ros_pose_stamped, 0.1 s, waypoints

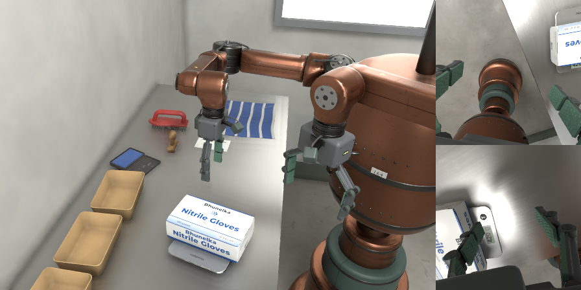R 535 -277 1027, 1 0 -100, -82 -57 -1, 92. L 512 90 1159, 0 0 -100, 9 -100 0, 138. Camera 1073 500 1742, -48 -67 -56, -82 57 2
right_pose: {position: {x: 0.5350, y: -0.2770, z: 1.0274}, orientation: {x: -0.886, y: 0.463, z: -0.004, w: 0.004}}
right_gripper: {position: 0.0920}
left_pose: {position: {x: 0.5117, y: 0.0899, z: 1.1589}, orientation: {x: -0.999, y: -0.044, z: 0.000, w: 0.000}}
left_gripper: {position: 0.1380}

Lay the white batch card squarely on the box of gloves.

right_pose: {position: {x: 0.4677, y: -0.3739, z: 1.0227}, orientation: {x: -0.898, y: 0.440, z: 0.001, w: 0.000}}
left_pose: {position: {x: 0.5114, y: 0.0905, z: 1.1590}, orientation: {x: -0.999, y: -0.038, z: 0.001, w: -0.002}}
